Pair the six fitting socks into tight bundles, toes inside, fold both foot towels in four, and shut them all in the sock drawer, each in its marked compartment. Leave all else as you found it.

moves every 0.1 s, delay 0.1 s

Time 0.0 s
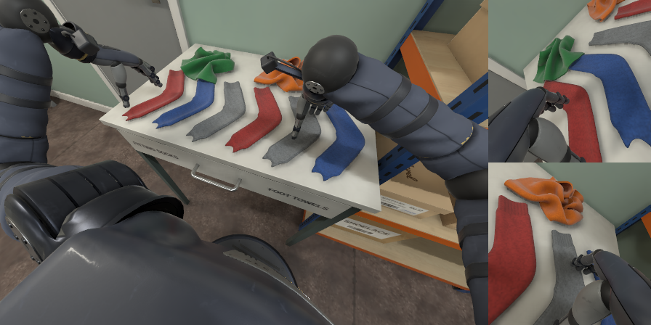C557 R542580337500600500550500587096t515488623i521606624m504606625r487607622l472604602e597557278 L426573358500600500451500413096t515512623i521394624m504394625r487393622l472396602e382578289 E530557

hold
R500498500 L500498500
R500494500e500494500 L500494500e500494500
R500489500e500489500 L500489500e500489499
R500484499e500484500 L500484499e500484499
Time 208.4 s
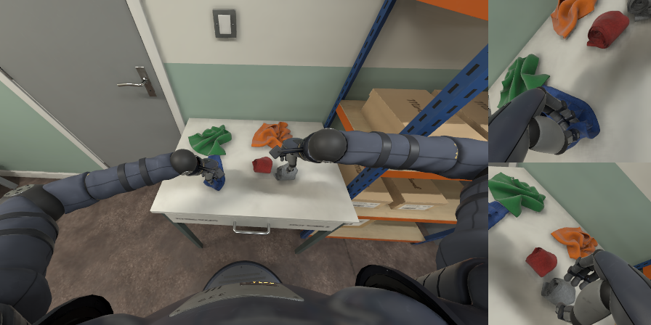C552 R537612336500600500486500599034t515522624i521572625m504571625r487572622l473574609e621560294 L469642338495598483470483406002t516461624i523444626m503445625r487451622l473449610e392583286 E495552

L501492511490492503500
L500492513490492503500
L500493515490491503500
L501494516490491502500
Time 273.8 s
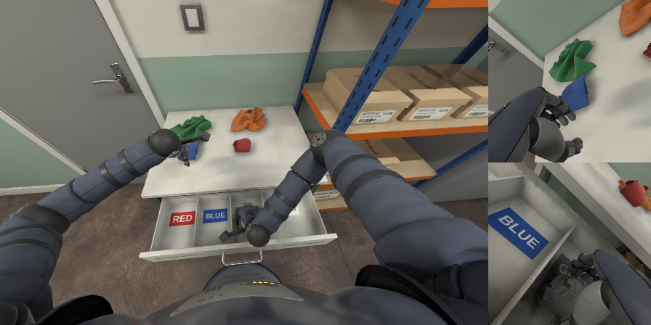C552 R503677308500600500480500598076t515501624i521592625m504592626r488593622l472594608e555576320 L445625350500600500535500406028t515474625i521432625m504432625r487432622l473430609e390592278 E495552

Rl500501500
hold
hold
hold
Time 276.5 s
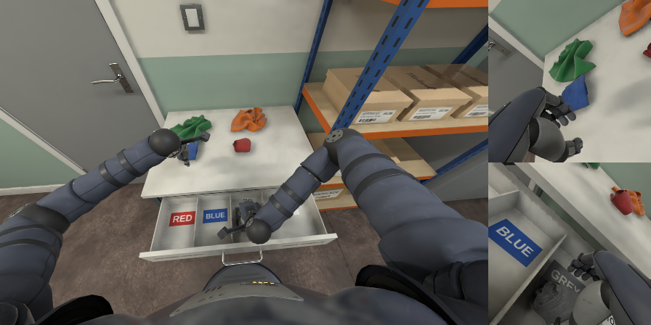C552 R503666308500600500480500598076t515501624i521592625m504592626r488593622l472595607e566576320 L445624350500600500535500406028t515474625i521432625m504432625r487432622l473430609e390592278 E495552

R501481502
R501481503
R500480504
R502480505499499499500
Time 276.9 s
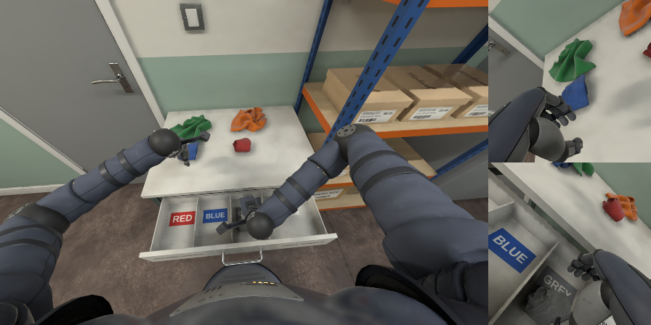C552 R503658309500600500480500598076t515501624i521592625m504592626r488593622l472595607e569570321 L445624350500600500535500406028t515474625i521432625m504432625r487432622l473430609e390592278 E495552

R506480507498499499500
R509480510498499500500
R511481511498499500500
R512482512498499500500
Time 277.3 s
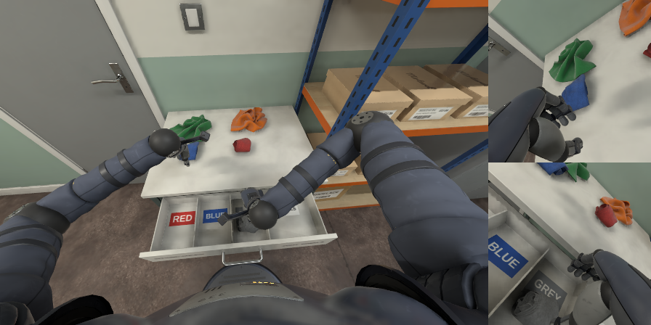C552 R506649313501600498478502598076t515501624i521592625m504592626r488593622l472595607e576561321 L445624350500600500535500406028t515474625i521432625m504432625r487432622l473430609e390592278 E495552

R513482513
R513483514499499499500
R512484513
R511485513
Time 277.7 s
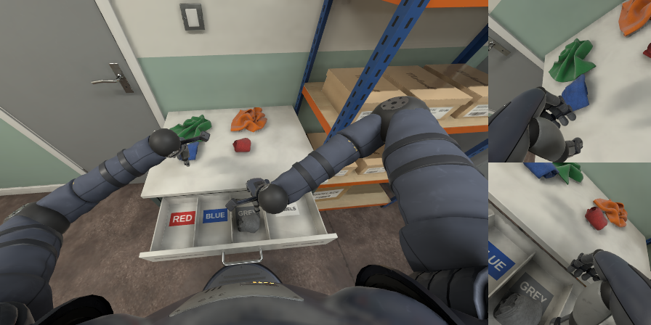C552 R511641318501600496477505597076t515501624i521592625m504592626r488593622l472595607e584552319 L445624350500600500535500406028t515474625i521432625m504432625r487432622l473430609e390592278 E495552

R511486513501500500500
R512487514
R512487514501500501500
R512488514502500501500
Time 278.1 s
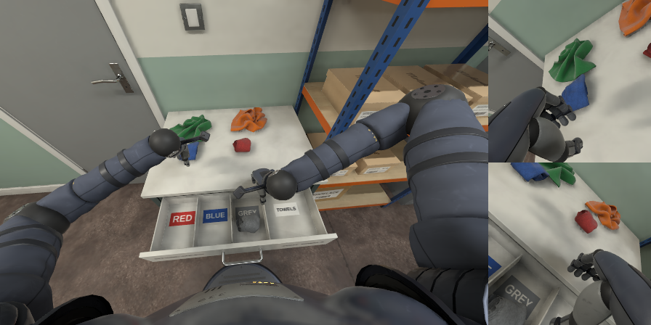C552 R516635324501600497477504597076t515501624i521592625m504592626r488593622l472595607e592546316 L445624350500600500535500406028t515474625i521432625m504432625r487432622l473430609e390592278 E495552

R512489513e517496490
R511490513501500500500e519499490
R511491513e518499490
R511492513501500500500
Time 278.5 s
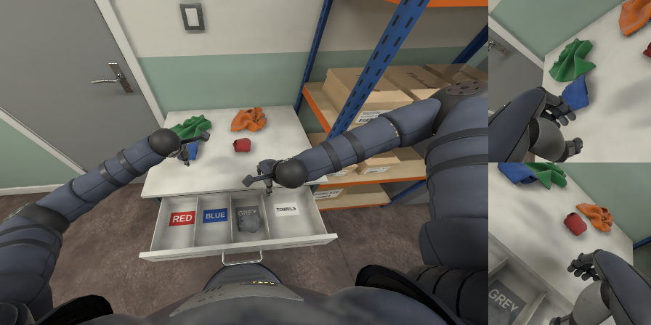C552 R521630330501600499477502597076t515501624i521592625m504592626r488593622l472595607e600544312 L445624350500600500535500406028t515474625i521432625m504432625r487432622l473430609e390592278 E495552

R510492513
R510492512501500500500
R509494510
R506497506
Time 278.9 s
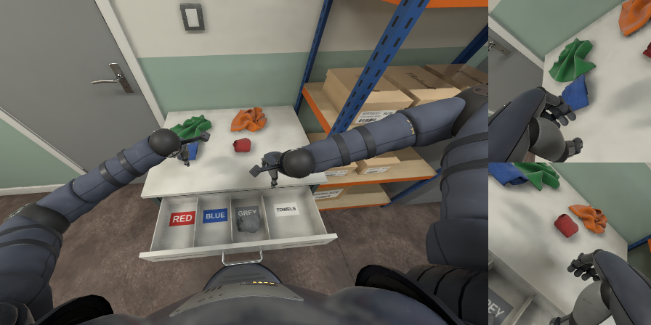C552 R526627336501600500477500597076t515501624i521592625m504592626r488593622l472595607e604542308 L445624350500600500535500406028t515474625i521432625m504432625r487432622l473430609e390592278 E495552

R502499503
hold
hold
hold
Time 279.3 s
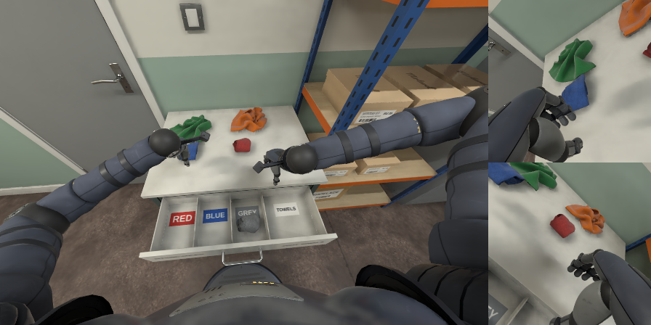C552 R527627337500600500477500597076t515501624i521592625m504592626r488593622l472595607e605542308 L445624350500600500535500406028t515474625i521432625m504432625r487432622l473430609e390592278 E495552

R500500499
hold
R500501499
hold
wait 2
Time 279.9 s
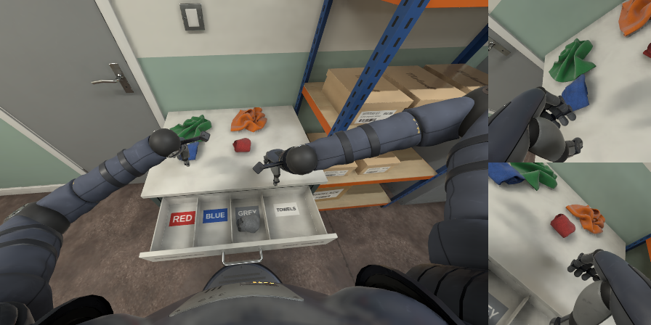C552 R527627337501600500477500597076t515501624i521592625m504592626r488593622l472595607e605542308 L445624350500600500535500406028t515474625i521432625m504432625r487432622l473430609e390592278 E495552

L506500504t500508500i500492500m500492500r500492500l500492500
L512500508500501500500t500516500i500484500m500484500r500484500l500483500
L516500511500502500500t500523500i500478500m500478500r500478500l500481499
L516500511500502500500t500526500i500475500m501479501r500479501l500481496
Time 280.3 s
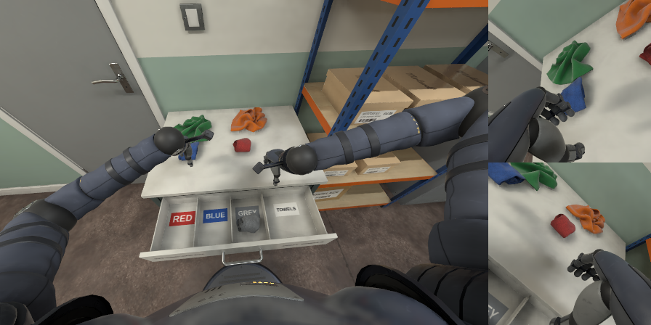C552 R527627337501600500477500597076t515501624i521592625m504592626r488593622l472595607e605542308 L450624353500600500533500406059t515490625i521416626m503416626r487416622l472413610e394593281 E495552

L516499511500502500500i500482500m501482500r500484499l500488495
L517499511t500510499m500489499r500489499l500491496
L518500512500501500500
L518500513500502500500
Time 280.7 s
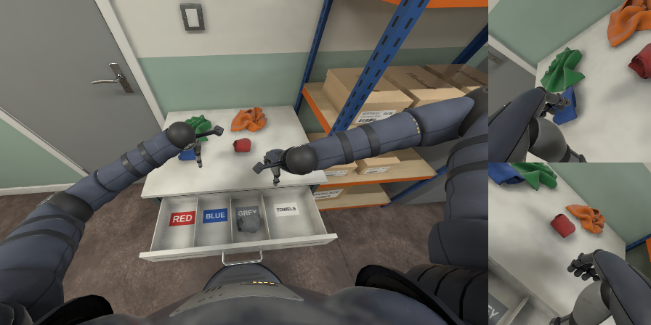C552 R527627337501600500477500597076t515501624i521592625m504592626r488593622l472595607e605542308 L457624358500600500531500405095t515509624i521399626m504398625r487398621l473400605e401593287 E495552

L518500513501502500500
L518500512501502500500
L518500513500502500500
L519499514500502500500
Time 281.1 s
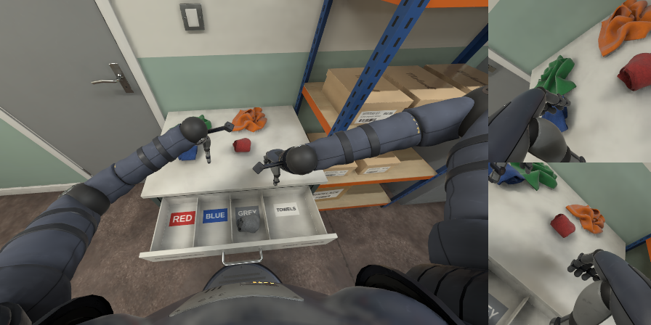C552 R527627337501600500477500597076t515501624i521592625m504592626r488593622l472595607e605542308 L465624364500600500528500404096t515509624i521400626m504397625r487397621l472398604e408593292 E495552

L519500514500502500500e516495512
L519500513500502500500
L519499514501502500500
L519500514501502500500
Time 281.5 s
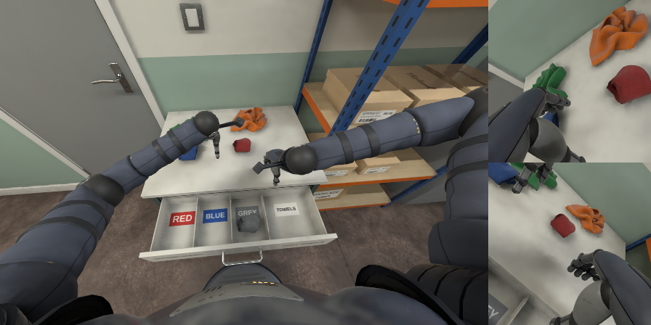C552 R527627337501600500477500597076t515501624i521592625m504592626r488593622l472595607e605542308 L473624370500600500525500403096t515509624i521400626m504397625r487397621l472398604e416591297 E495552

L519500514500502500500
L519500514500502500500
L519500514500502499500
L518499514501502499500
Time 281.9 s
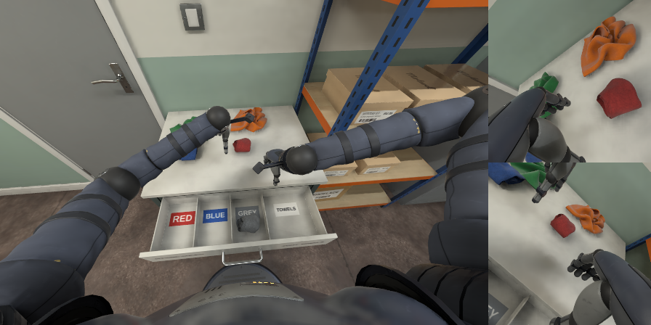C552 R527627337501600500477500597076t515501624i521592625m504592626r488593622l472595607e605542308 L482625376500600499522499403096t515509624i521400626m504397625r487397621l472398604e425590302 E495552

L517499514501503500500
L518501513
L519504515500502500500
L520507516500502500500
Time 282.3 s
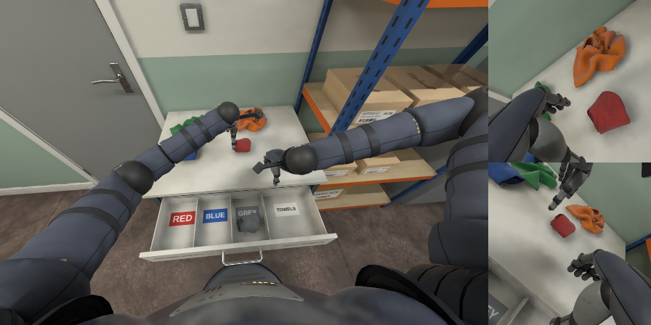C552 R527627337501600500477500597076t515501624i521592625m504592626r488593622l472595607e605542308 L490625383500600500519500402096t515509624i521400626m504397625r487397621l472398604e434588305 E495552

L520511516501502500500
L519513515501503500500
L515514513e520494503
L512515510501502500500e516493503
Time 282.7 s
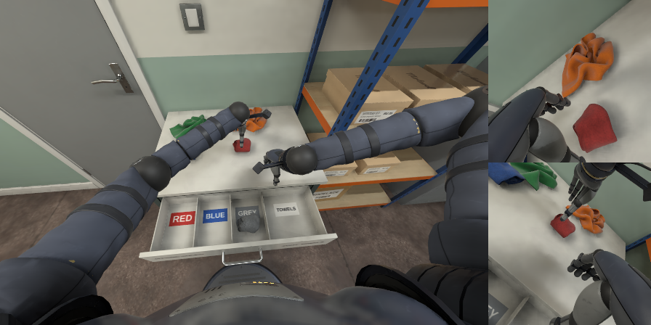C552 R527627337501600500477500597076t515501624i521592625m504592626r488593622l472595607e605542308 L498631389500600500515500401096t515509624i521400626m504397625r487397621l472398604e445585307 E495552

L508516507e509494501
L504516504500502499500e504495502
L501515501500501499500e501497502
L501516500501500500500e501498501
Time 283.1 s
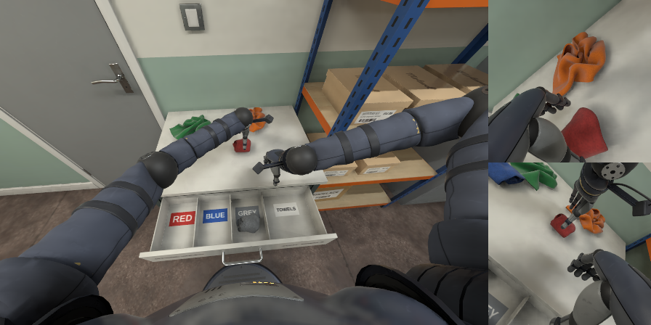C552 R527627337501600500477500597076t515501624i521592625m504592626r488593622l472595607e605542308 L500638391500600500513500401096t515509624i521400626m504397625r487397621l472398604e448583307 E495552

L500518499e502498501
L500518500e503499500
L500518500e505500500
L500516500e504502498
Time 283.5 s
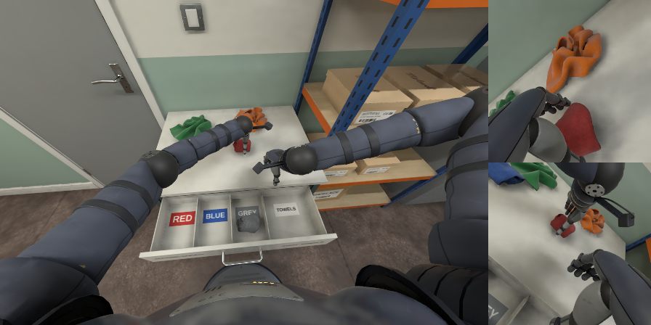C552 R527627337501600500477500597076t515501624i521592625m504592626r488593622l472595607e605542308 L500646391500600500513501401096t515509624i521400626m504397625r487397621l472398604e450583308 E495552

L499509500e502502499
hold
hold
L500500500
hold
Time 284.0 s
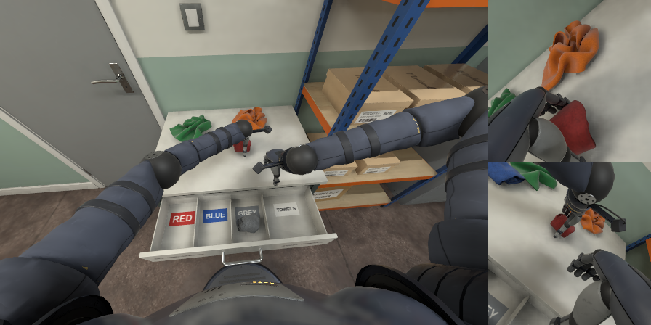C552 R527627337501600500477500597076t515501624i521592625m504592626r488593622l472595607e605542308 L500648392500600501513501401096t515509624i521400626m504397625r487397621l472398604e450583307 E495552

hold
Lt500491500i500504499m500508500r500508500l500506503
Lt500487500i500508499m500512500r500513500l500509504
Lt500488500i500509499m500512500r500512500l500510504
Lt500488500i500511500m500512500r500512500l500509503
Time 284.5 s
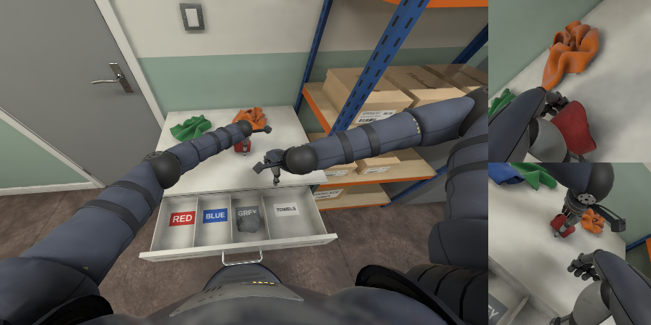C552 R527627337501600500477500597076t515501624i521592625m504592626r488593622l472595607e605542308 L500648392500600501513501401077t515498624i521407625m504407625r487408621l473406607e450583307 E495552

Lt500486500i500513500m500512500r500512500l500512501
L500501499t500487500i500512500m500512500r500512500l500514501
Lt500489500i500512500m500512500r500512500l500511500
L500502500t500491500i500512500m500512500r500512500l500511500
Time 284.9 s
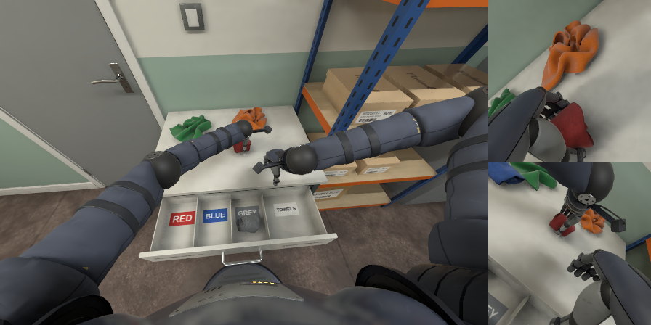C552 R527627337500600500477500597076t515501624i521592625m504592626r488593622l472595607e605542308 L500649391500600501513501401047t515483624i521421625m504422625r487423621l473422609e450583307 E495552

Lt500491500i500512500m500512500r500512500l500511500
L500502500t500490500m500505500r500505500l500506500
Lt500494500i500506500m500505500r500504500l500505500
Lt501495500i500504500m500504500
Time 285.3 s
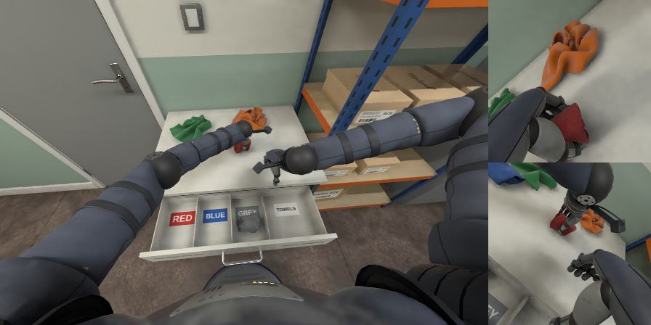C552 R527627337500600500477500597076t515501624i521592625m504592626r488593622l472595607e605542308 L500649392500600501513501401026t514475625i521434626m504434625r487435622l473433610e451583307 E495552

Lt501493498i500504499m500502499r500506500l500505500
Lt502478494i499511497m500505498r500506500l500505500
L499502500t504468488i499516494m500508497
hold
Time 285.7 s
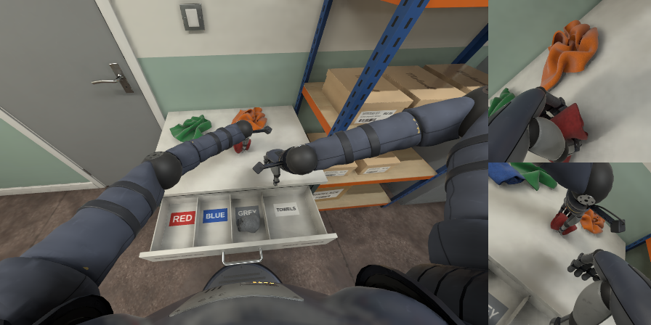C552 R527627337501600500477500597076t515501624i521592625m504592626r488593622l472595607e605542308 L500649392500600500513500401012t515466623i521439625m504438624r487441622l473439610e451583307 E495552

Lt502483493i499511496m501505498r500502500l500502500
Lt501490497i499508498m501503499
L500501500t501492498i500507499
L500502500t501494499i500506499m500502500r500501500l500501500
L500502500t501495499i500504499r500502500l500501500
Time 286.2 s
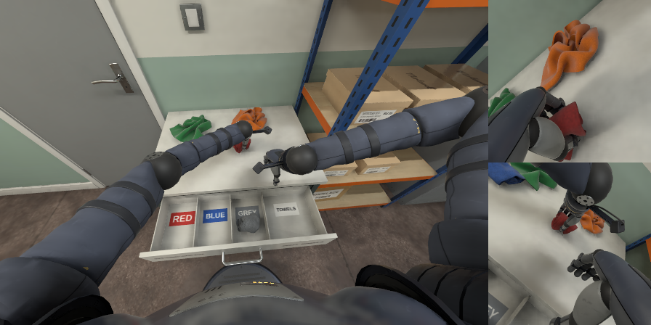C552 R527627337501600500477500597076t515501624i521592625m504592626r488593622l472595607e605542308 L500649392500600501513501401012t515466624i521440625m504438625r487443622l473441610e451584307 E495552

R500500500 L500502500500500500500t500496499l500501500
Lt500497500i500503500m500502500
Lt500498500i500503500
Lt500499500i500502500l500501500
L500502500t500499500r500502500l500502500
L500501500
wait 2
L500502499
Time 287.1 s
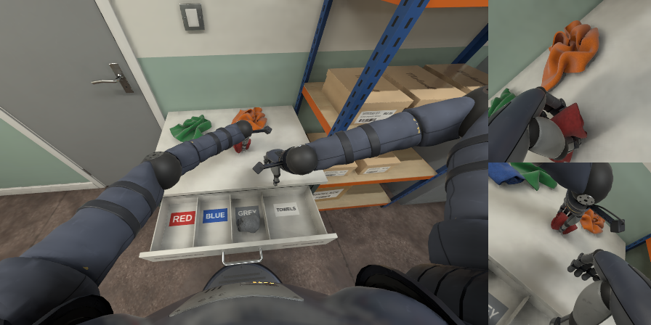C552 R527627337500600500477500597076t515501624i521592625m504592626r488593622l472595607e605542308 L500649392500600501513501401015t515469625i521438626m504439625r487446622l473444610e450583307 E495552

hold
L500501499
hold
L500502500
hold
L500501500
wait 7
L500502500
hold
L500501499
hold
hold
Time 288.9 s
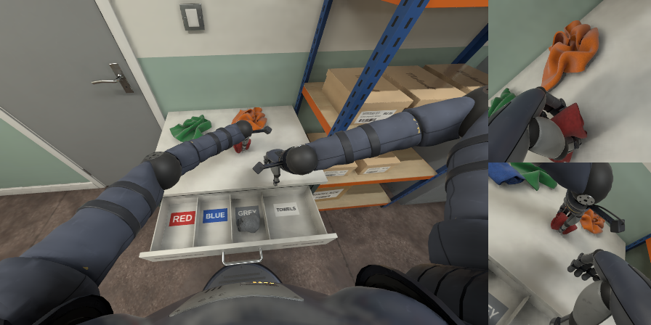C552 R527627337501600500477500597076t515501624i521592625m504592626r488593622l472595607e605542308 L500649391500600501513501401016t515469625i521438626m504439625r487446622l473444610e450583307 E495552

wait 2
L500500500
L500493500
L500485500
L500480500
L500479500i500503499
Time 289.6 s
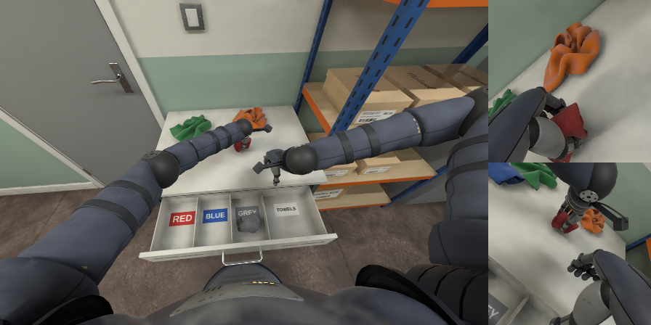C552 R527627337500600500477500597076t515501624i521592625m504592626r488593622l472595607e605542308 L500645391500600501513501401016t515470625i521439626m504439625r487446622l473444610e448582308 E495552

L500481500
L500484500
L499486499
L498489497
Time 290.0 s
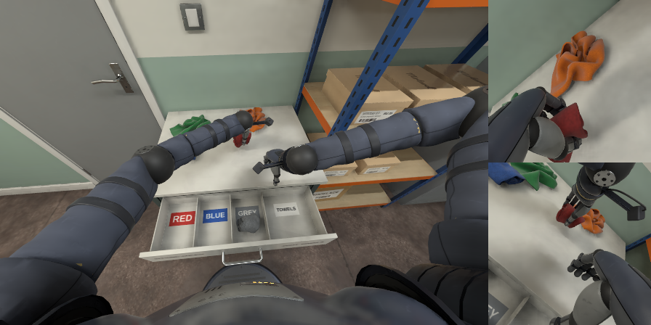C552 R527627337500600500477500597076t515501624i521592625m504592626r488593622l472595607e605542308 L500637391500600501513501401016t515470625i521439626m504439625r487446622l473444610e446579309 E495552

L496490493
L494490489
L491490485e478496500
L490491481
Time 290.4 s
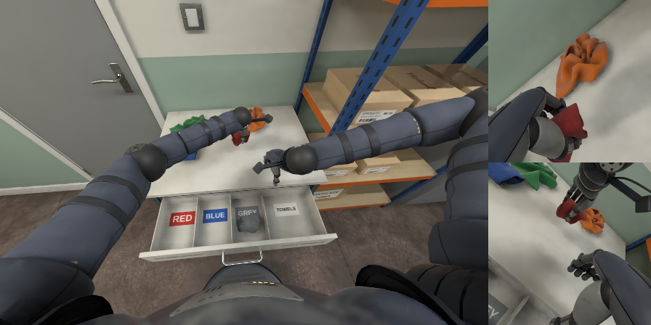C552 R527627337500600500477500597076t515501624i521592625m504592626r488593622l472595607e605542308 L498633388500600501513501401016t515470625i521439626m504439625r487446622l473444610e438578309 E495552

L488492477499500500500
L486493475
L485494474
L484495474
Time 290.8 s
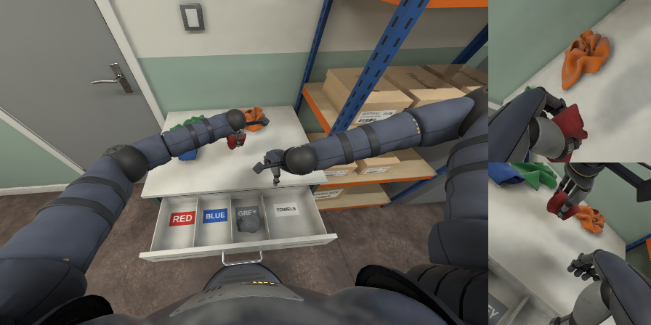C552 R527627337500600500477500597076t515501624i521592625m504592626r488593622l472595607e605542308 L492629377500600501513501401016t515470625i521439626m504439625r487446622l473444610e426579307 E495552

L485496474
L485497474e475499492
L486498476
L486499479
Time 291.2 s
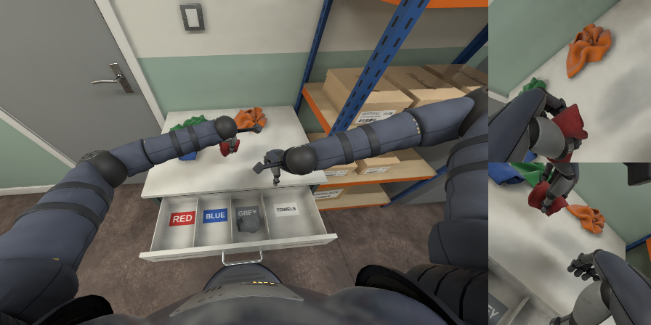C552 R527627337500600500477500597076t515501624i521592625m504592626r488593622l472595607e605542308 L486627366500600501513501401016t515470625i521439626m504439625r487446622l473444610e415579303 E495552

L487500480
L488500481499501500500
L488500482
L488500483
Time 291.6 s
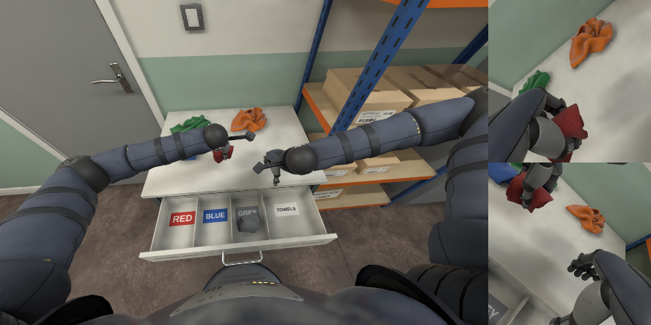C552 R527627337500600500477500597076t515501624i521592625m504592626r488593622l472595607e605542308 L480627357500600500512500401016t515470625i521439626m504439625r487446622l473444610e408580299 E495552

L488500484
L488500484
L489500485
L489500486500501500500
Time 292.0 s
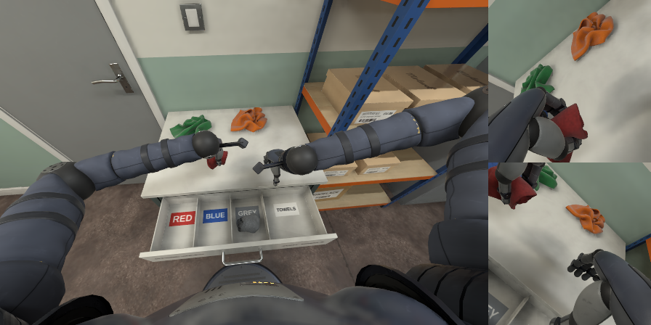C552 R527627337500600500477500597076t515501624i521592625m504592626r488593622l472595607e605542308 L475627350500600500512500401016t515470625i521439626m504439625r487446622l473444610e402580295 E495552

L489500486e487496492
L491500488
L495500493
hold
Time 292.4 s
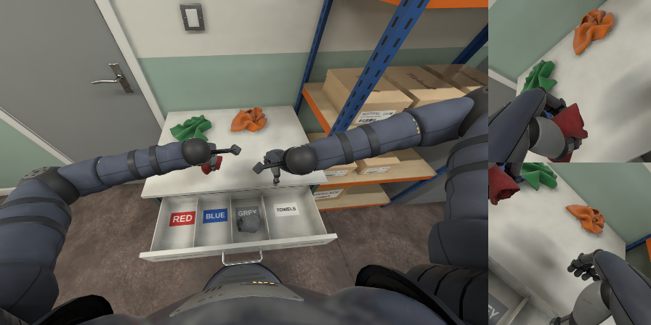C552 R527627337501600500477500597076t515501624i521592625m504592626r488593622l472595607e605542308 L471627345500600501512500401016t515470625i521439626m504439625r487446622l473444610e397580292 E495552

hold
hold
L494500494
L489500489
L486500487
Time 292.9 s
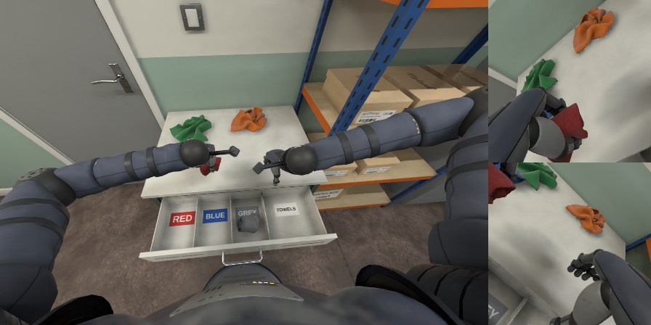C552 R527627337500600500477500597076t515501624i521592625m504592626r488593622l472595607e605542308 L469628343500600500512500401016t515470625i521439626m504439625r487446622l473444610e394580290 E495552

L486500487
L486501487
L486501486
L485502486
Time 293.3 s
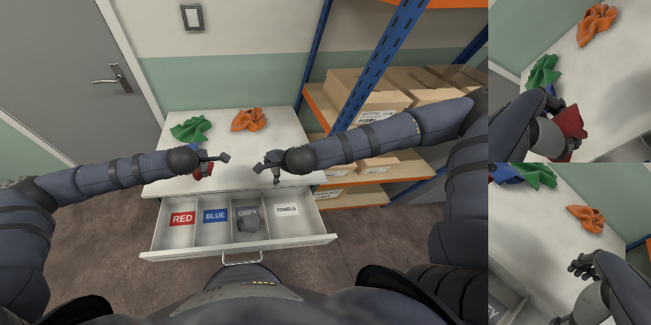C552 R527627337500600500477500597076t515501624i521592625m504592626r488593622l472595607e605542308 L463628337500600500512500401016t515470625i521439626m504439625r487446622l473444610e388579284 E495552

L485502486
L486502486
L486503486
L486504486499499501500
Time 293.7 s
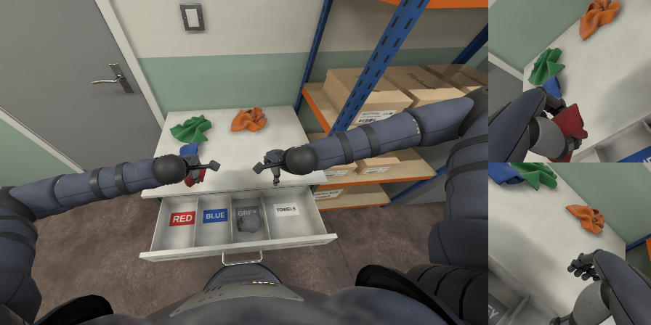C552 R527627337500600500477500597076t515501624i521592625m504592626r488593622l472595607e605542308 L457629331500600501512501401016t515470625i521439626m504439625r487446622l473444610e382578277 E495552

L485503486e487494486
L485503487
L486504487
L487505486
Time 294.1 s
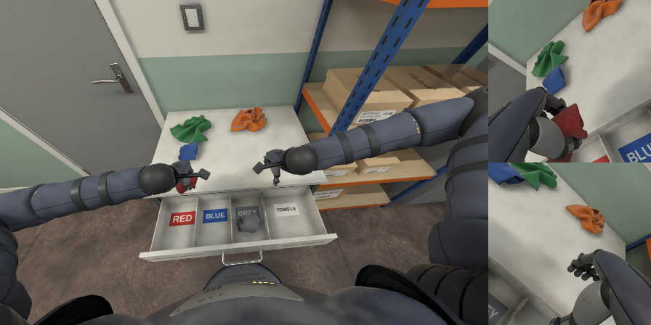C552 R527627337500600500477500597076t515501624i521592625m504592626r488593622l472595607e605542308 L450630325499600500513500401016t515470625i521439626m504439625r487446622l473444610e377576270 E495552

L487506487
L488506488
L488506488
L488507488
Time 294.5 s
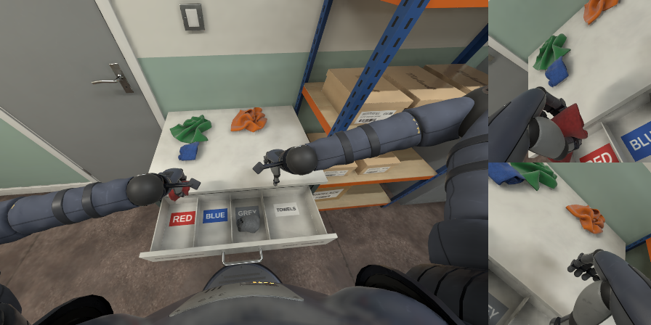C552 R527627337500600500477500597076t515501624i521592625m504592626r488593622l472595607e605542308 L445633319499600500512500401016t515470625i521439626m504439625r487446622l473444610e373575263 E495552

L488508489
L488512488
L488515488
L489518489
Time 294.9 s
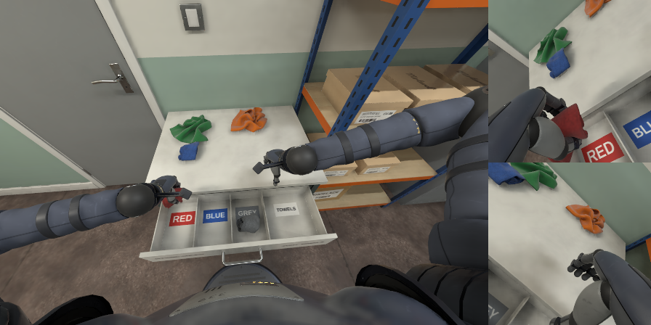C552 R527627337500600500477500597076t515501624i521592625m504592626r488593622l472595607e605542308 L439638313499600500512500401016t515470625i521439626m504439625r487446622l473444610e370574255 E495552

L490520490
L492522492
L494522495
L497522497e501505500
